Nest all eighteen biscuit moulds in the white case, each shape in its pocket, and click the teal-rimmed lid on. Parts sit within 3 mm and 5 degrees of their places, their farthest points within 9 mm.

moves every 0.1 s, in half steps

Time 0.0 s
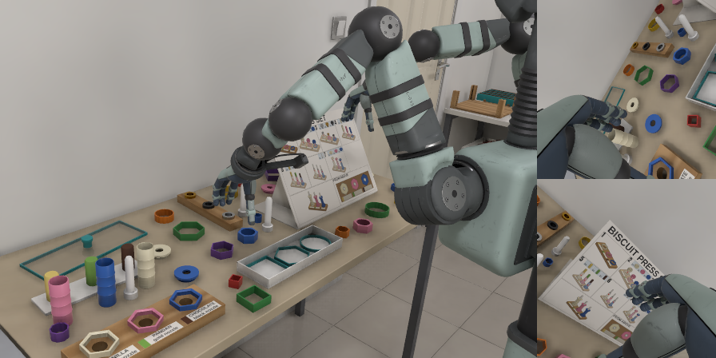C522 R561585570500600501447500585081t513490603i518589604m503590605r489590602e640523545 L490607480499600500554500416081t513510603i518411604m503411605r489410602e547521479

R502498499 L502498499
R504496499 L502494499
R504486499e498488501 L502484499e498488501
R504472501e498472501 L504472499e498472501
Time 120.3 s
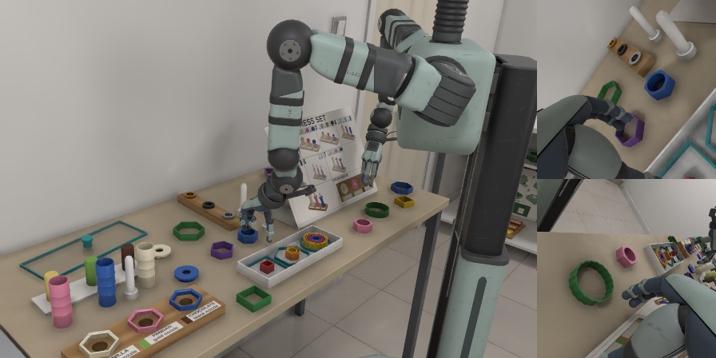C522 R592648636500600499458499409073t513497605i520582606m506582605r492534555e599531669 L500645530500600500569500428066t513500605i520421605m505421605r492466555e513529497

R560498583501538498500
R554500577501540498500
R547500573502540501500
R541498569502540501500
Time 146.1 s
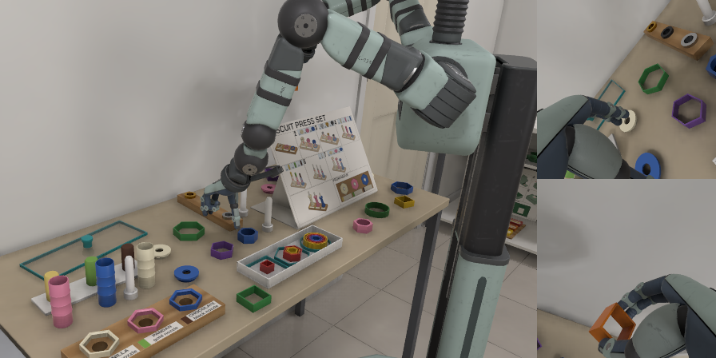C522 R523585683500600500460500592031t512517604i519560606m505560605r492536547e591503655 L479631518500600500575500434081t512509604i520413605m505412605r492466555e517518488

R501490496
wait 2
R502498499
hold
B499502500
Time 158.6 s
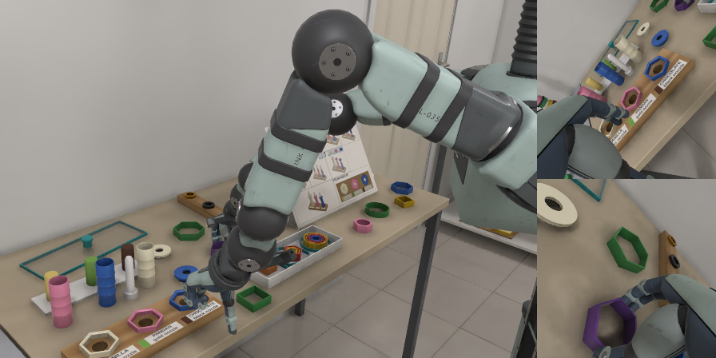C522 R480662542500600500454500589050t513508604i520570605m506570605r492534552e540566518 L483631428500600500573500432081t512509604i520413605m505412605r492466555e520518398

Rt500512499i500494500r500500498
hold
Rr500500498
hold
hold
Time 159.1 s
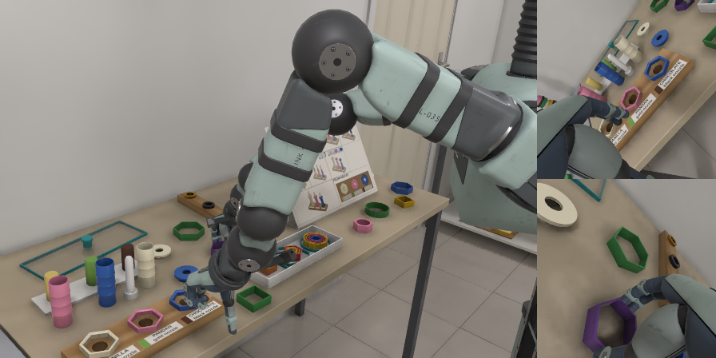C522 R480662542500600500454500589050t513508604i520570605m506570605r492534549e540566518 L483631428500600500573500432081t512509604i520413605m505412605r492466555e520518398

Rr500501498
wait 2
R504490499
R504480499r500501499
R508460500499502502500
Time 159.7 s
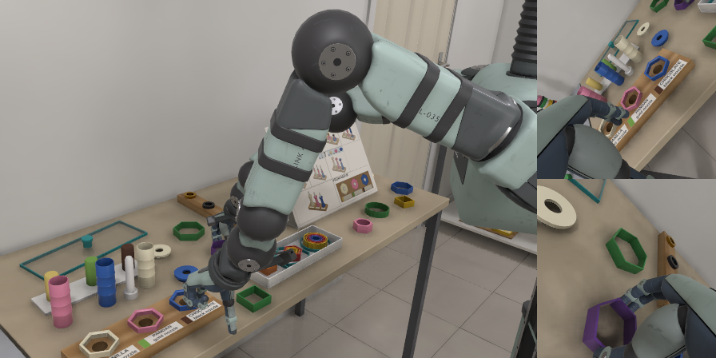C522 R480661542500600500454500589050t513508604i520570605m506570605r492535547e540564519 L483631428500600500573500432081t512509604i520413605m505412605r492466555e520518398

R516444502499504502500
R539432500500508500500
R566434499500510500500
R592456498500510500500e516440554
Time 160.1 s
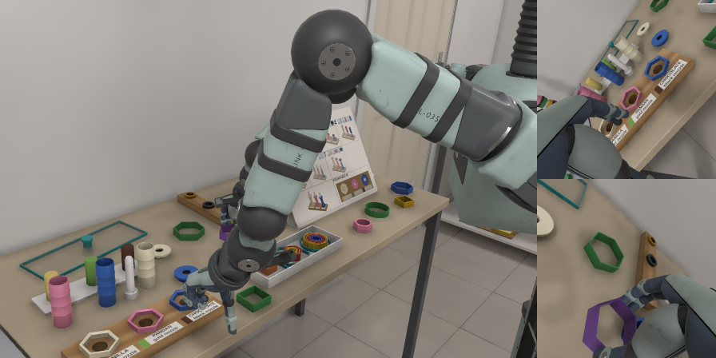C522 R487648542499600500459500591050t513508604i520570605m506570605r492536547e540549527 L483631428500600500573500432081t512509604i520413605m505412605r492466555e520518398

R607484496498512499500
R611510495498512499500
R609524496500512500500
R602530497500510500500
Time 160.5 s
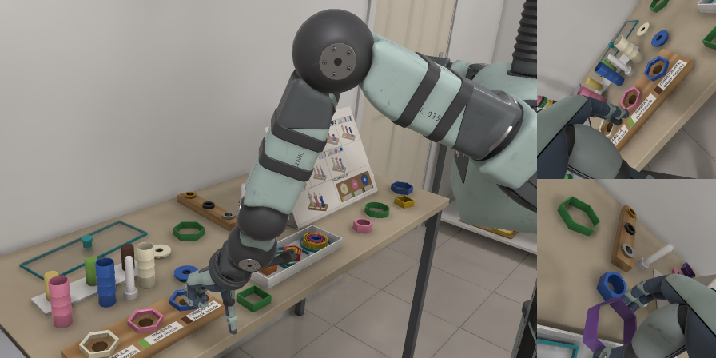C522 R509648541498600499466500594050t513508604i520570605m506570605r492536547e544544536 L483631429500600500573500432081t512509604i520413605m505412605r492466555e520518398

R590530495498508499500
R571524497498506499500
R551516497500504500500
R527508499
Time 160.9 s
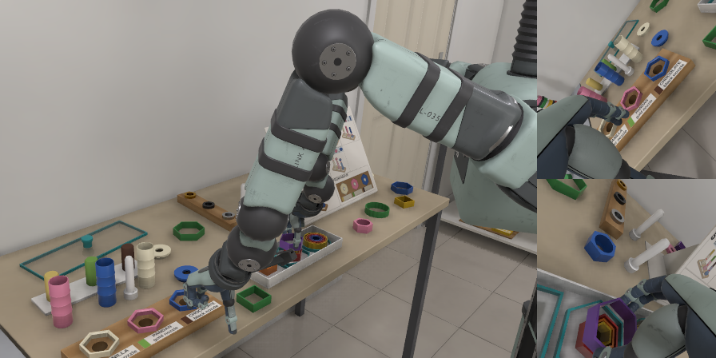C522 R524653540498600499470501596050t512508604i520570605m506570605r492536547e545548539 L483631428500600500573500432081t512509604i520413605m505412605r492466555e520518398

hold
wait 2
R502498501
hold
R499500498501500498500
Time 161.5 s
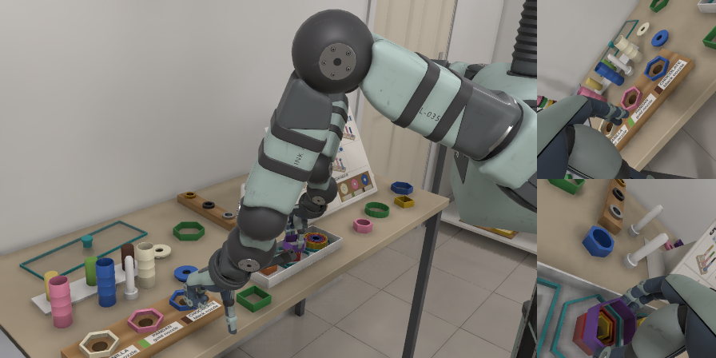C522 R525654540498600499471500596050t512508604i520570605m506570605r492536547e545548539 L483631428500600500573500432081t512509604i520413605m505412605r492466555e520518398

R497504497
R497508497501500498500
R500510500
R502514501
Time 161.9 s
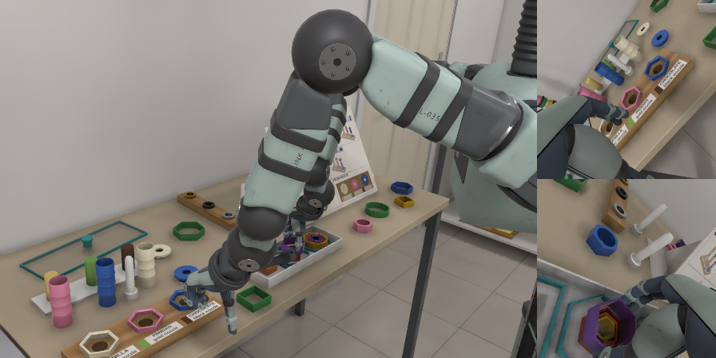C522 R524656540499600499471501596050t512508604i520570605m506570605r492536547e544549537 L483631428500600500573500432081t512509604i520413605m505412605r492466555e520518398

R502520499
R502522499
R502518501
R502512501
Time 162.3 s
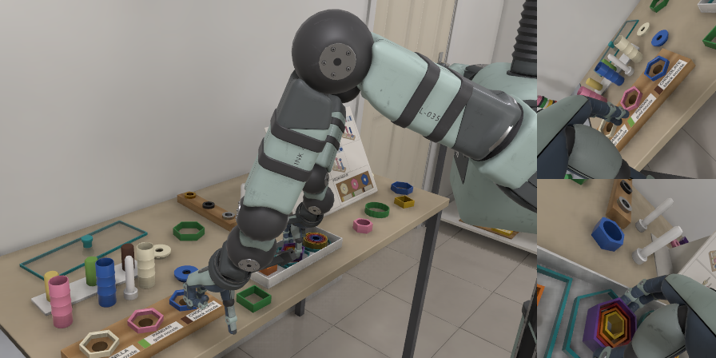C522 R524660540500600499471501596050t512508604i520570605m506570605r492536547e544553536 L483631428500600500573500432081t512509604i520413605m505412605r492466555e520518398

R502506501
R502502501
hold
R502500499
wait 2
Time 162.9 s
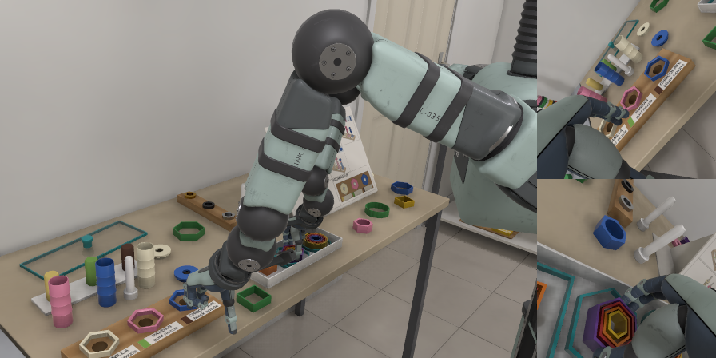C522 R524661540499600499471501596050t512508604i520570605m506570605r492536547e544554536 L483631428500600500573500432081t512509604i520413605m505412605r492466555e520518398

hold
R502500501500498500500t500506500i500497500m500497500
Rt499500500i500499500m500499500
Rt500499500i500501500m500501500
hold
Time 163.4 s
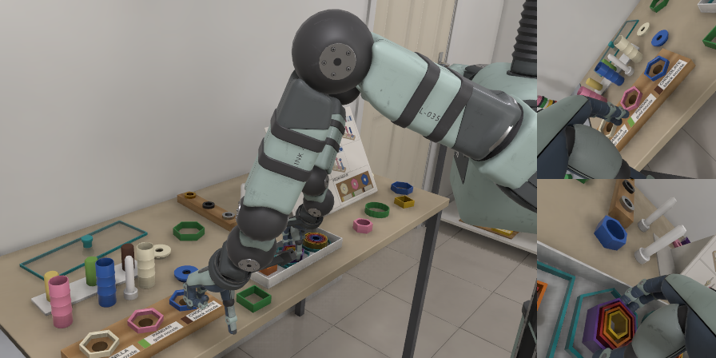C522 R524661540500600499470501595053t512506604i520571605m506571605r492536547e544554536 L483631428500600500573500432081t512509604i520413605m505412605r492466555e520518398

Rt501500500i500502500m500501500
Rt500499500m500502500
Rt500495500i500505500m500505500
Rt500495500i500505500m500505500r500499504
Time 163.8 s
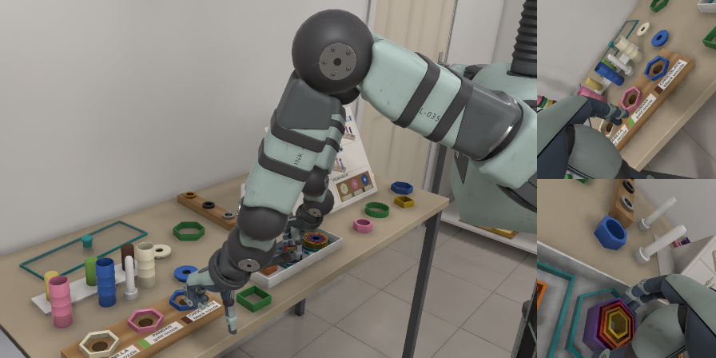C522 R524661540500600499470501595059t512503604i520575605m506575605r492536547e544554536 L483631428500600500573500432081t512509604i520413605m505412605r492466555e520518398

R502490501r500498505
R502478501t500499500r500498506
R502466499500502500500r500499505
R505460503
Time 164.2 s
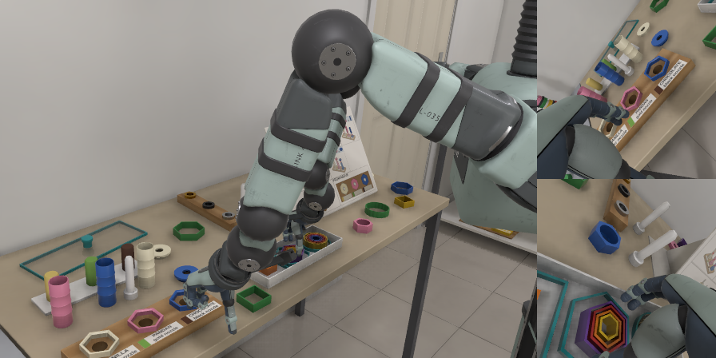C522 R524656540500600499470501596064t512501604i520577605m506577605r492533554e544551537 L483631428500600500573500432081t512509604i520413605m505412605r492466555e520518398

R525472523500506500500e513480528
R550488547502512501500e523496546
R570498569500520500500r500500501e534498559
R580500580500526500500e539496562
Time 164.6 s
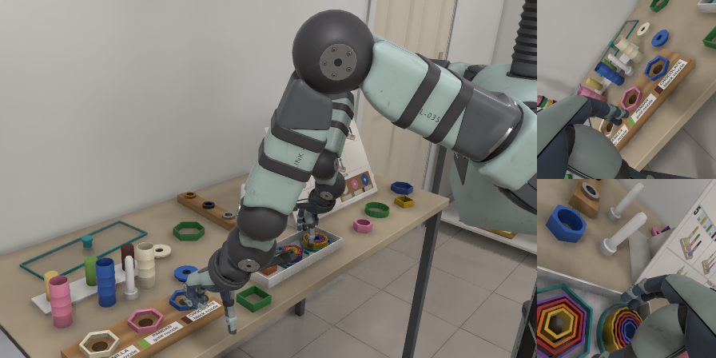C522 R535654551500600500481500598064t512501604i520577605m506577605r492533555e549548545 L483631428500600500573500432081t512509604i520413605m505412605r492466555e520518398

R583500583500530500500
R584498581500534500500
R584498581500536500500
R584498581502538501500
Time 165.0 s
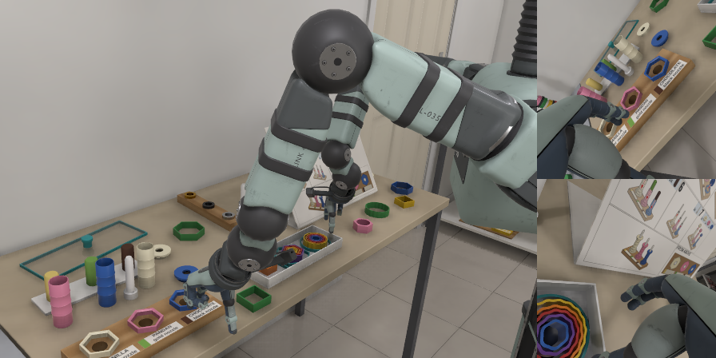C522 R552654568499600500506501600064t512501604i520577605m506577605r492533556e560546559 L483631429500600500573500432081t512509604i520413605m505412605r492466555e520518398

R582500578500538500500
R580498578500540500500
R579498577501540498500e570500546
R577498577501540498500
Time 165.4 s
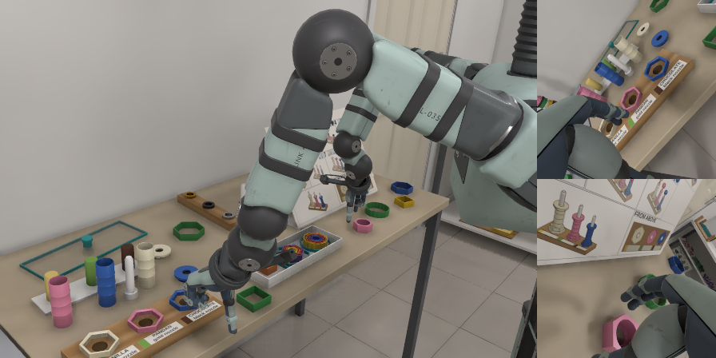C522 R569654584500600500534500594064t512501604i520577605m506577605r492533556e574545570 L483631429500600500573500432081t512509604i520413605m505412605r492466555e520518398

R577498575500540500500
R577496575502540501500
R579496577502538501500
R580498578500538500500
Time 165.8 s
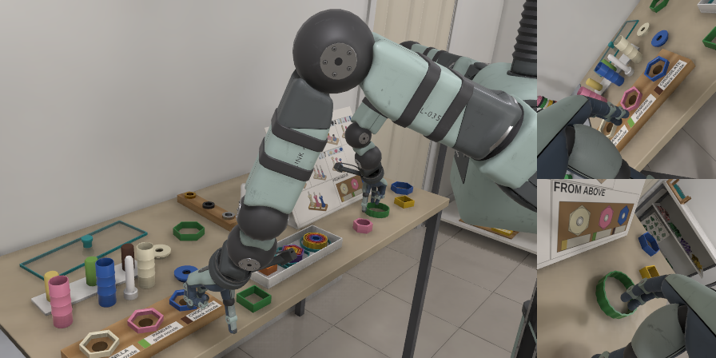C522 R586654600500600500559500580064t512501604i520577605m506577605r492533556e590545576 L483631429500600500573500432081t512509604i520413605m505412605r492466555e520518398

R582498578500538500500
R584496581500538500500
R584496581502534501500
R582496578502530501500
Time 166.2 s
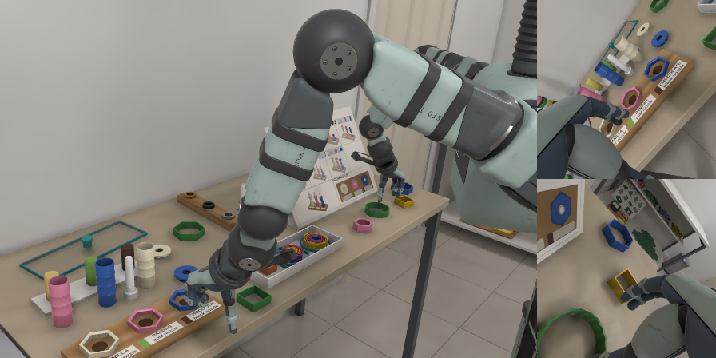C522 R603654617500600500578500562064t512501604i520577605m506577605r492533556e602547579 L483631429500600500573500432081t512509604i520413605m505412605r492466555e520518398

R577496575501526498500
R571498567501522498500
R554498552500516500500
R540496536500510500500
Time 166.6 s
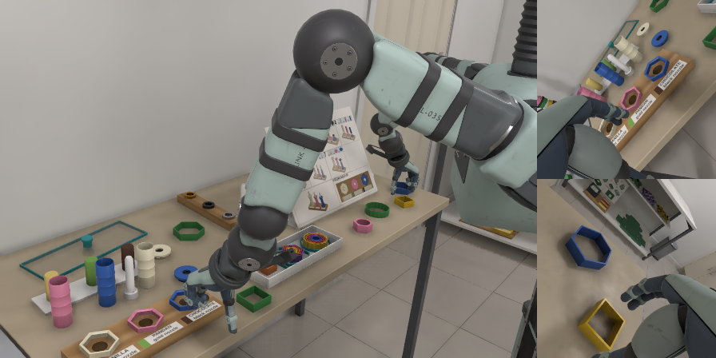C522 R615654630500600500586500550064t512501604i520577605m506577605r492533556e604551579 L483631429500600500573500432081t512509604i520413605m505412605r492466555e520518398

R520496518
hold
R501498496502500501500
hold
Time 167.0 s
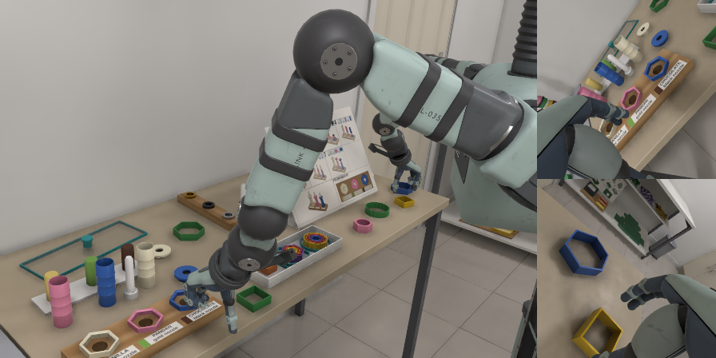C522 R618654632500600500587500549064t512501604i520577605m506577605r492533556e604552579 L483631429500600500573500432081t512509604i520413605m505412605r492466555e520518398

hold
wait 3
R501496496
hold
hold
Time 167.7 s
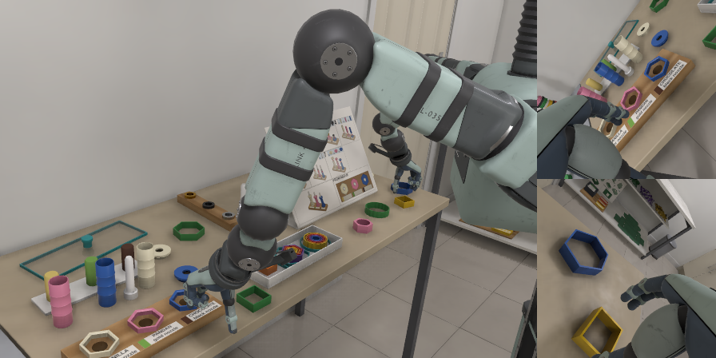C522 R618654632500600500587500549064t512501604i520577605m506577605r492533556e604552579 L483631429500600500573500432081t512509604i520413605m505412605r492466555e520518398

hold
R504512493t500504500i500496500m499496500
R509526490t500505500i500498500m499498500
R506532491499500502500t500502500m500499500
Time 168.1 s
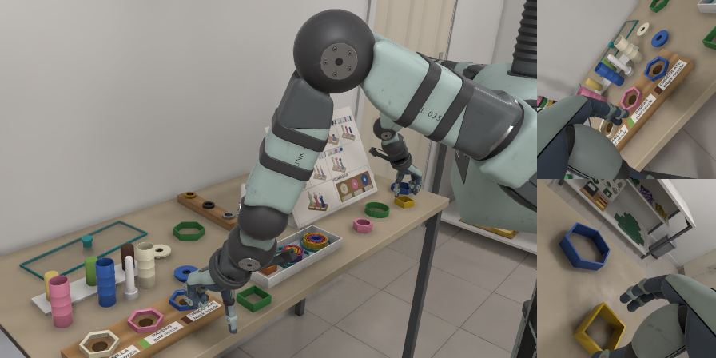C522 R619657631500600500587499549058t512505604i520575605m505575605r492533556e603554579 L483631429500600500573500432081t512509604i520413605m505412605r492466555e520518398

R503530495t500502500i500499500m500499500
R501524496t500501500
R501516496
Rm500499500
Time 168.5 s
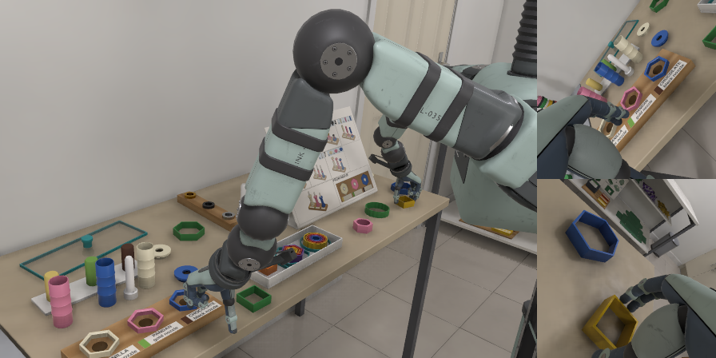C522 R619662631500600500587500549056t513506604i520574605m505574605r492533556e600558578 L483631429500600500573500432081t512509604i520413605m505412605r492466555e520518398

R501500498500500500500
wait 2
Rt500502500i500498500m500498500
Rt500505500i500495500m500495500
Rt500505500i500495500m500495500
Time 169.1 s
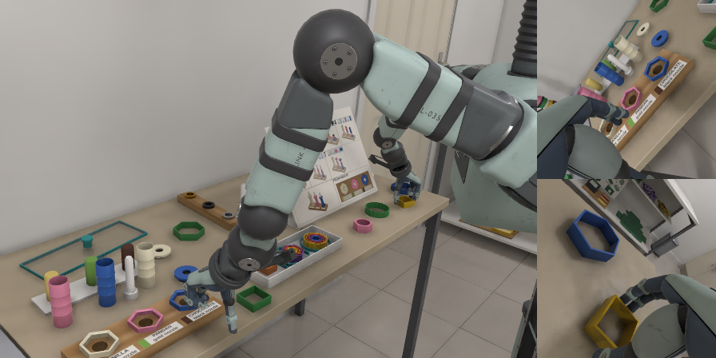C522 R619662631500600500587500549052t513507604i520572605m505572605r492533556e600559578 L483631429500600500573500432081t512509604i520413605m505412605r492466555e520518398

Rt500505500i500495500m500495500
Rt500505500i500495500m500495500
Rt500504500i500495500m500495500
Rt500499500i500495500m500495500
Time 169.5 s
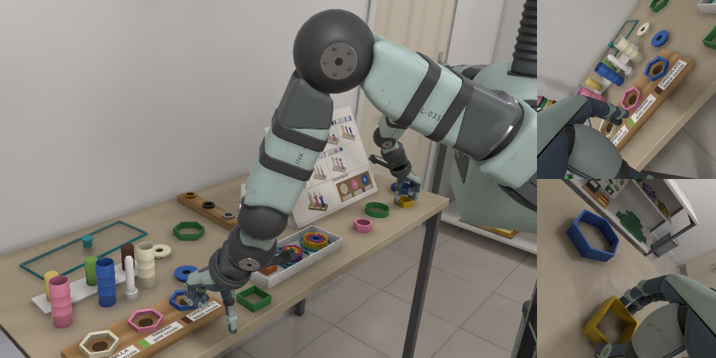C522 R619662631500600500587500549043t513512604i520567605m505567605r492533556e600559578 L483631429500600500573500432081t512509604i520413605m505412605r492466555e520518398

Rt500503500i500499500m500499500
Rt501509499i499498500m500498499r500501498
Rt501515499i499497500m500497499r500500497
Rt501513498
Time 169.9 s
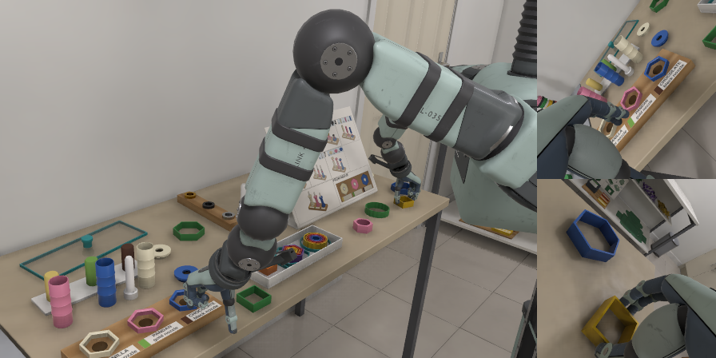C522 R619662631500600500587500549041t513513604i520566606m505566605r492534554e600559578 L483631429500600500573500432081t512509604i520413605m505412605r492466555e520518398

Ri500493499m500493498r500500498
Rr500500498
Rr500500498
Rr500500498
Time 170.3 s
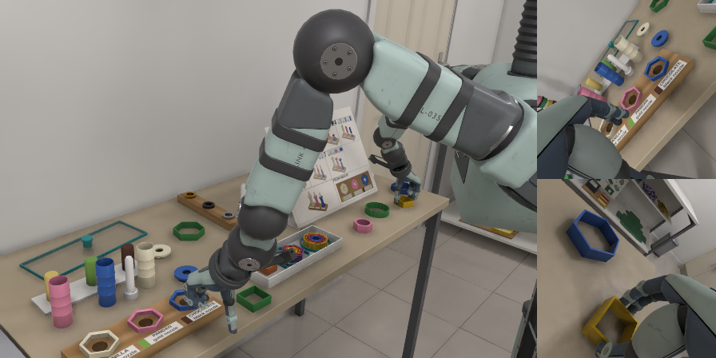C522 R619662631500600500587500549041t513513604i520565605m505565605r492534551e600559578 L483631429500600500573500432081t512509604i520413605m505412605r492466555e520518398

hold
R502490499t500512498i499494499m500494499r500500498
R499480496
R486468484500496500500
R470460467500490500500r500501498
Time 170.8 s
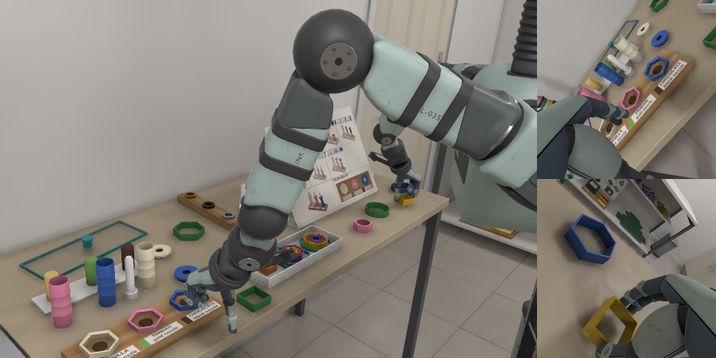C522 R618659630500600500587500550040t512513604i520565605m505565605r492534549e602555579 L483631429500600500573500432081t512509604i520413605m505412605r492466555e520518398

R451460445500482500500
R434464428502476501500e524464504
R422468421502472501500e508472500
R420472420500468500500r500501500
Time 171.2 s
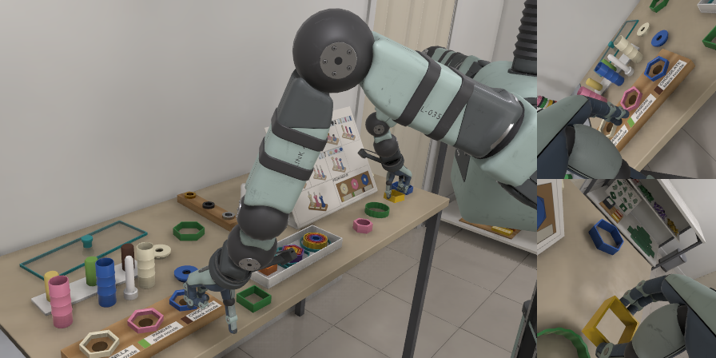C522 R604652617500600500578500563040t512513604i520565605m505565605r492535547e607546579 L483630429500600500573500432081t512509604i520413605m505412605r492466555e520518398

R420476420500466500500
R423478419500464500500
R424480419500462500500
R426482420500462500500
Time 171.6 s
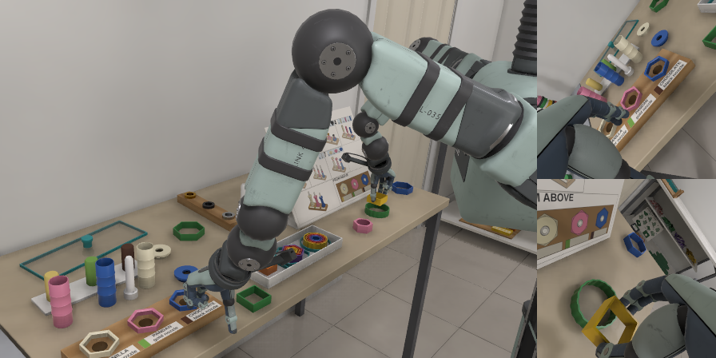C522 R587648600500600500558500581040t512513604i520565605m505565605r492536547e599542578 L483631429500600500573500432081t512509604i520413605m505412605r492466555e520518398

R428482422500462500500
R429482425500460500500
R431482427500460500500
R433482428498460499500
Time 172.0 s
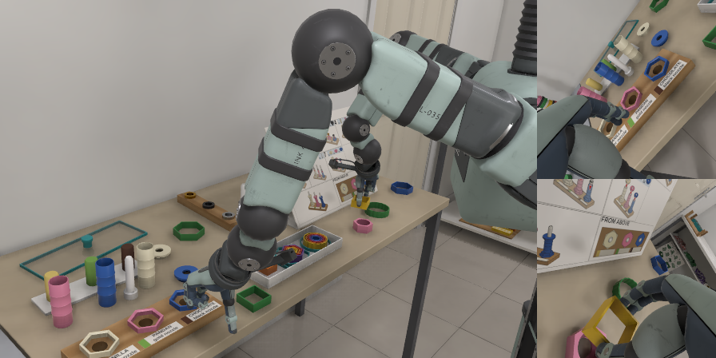C522 R572644585500600501532500595040t512513604i520565605m505565605r492536547e584538574 L483631429500600500573500432081t512509604i520413605m505412605r492466555e520518398

R432482430498462501500
R434484430499462502500
R434484430500462500500e438494460
R434482430500460500500e445494460
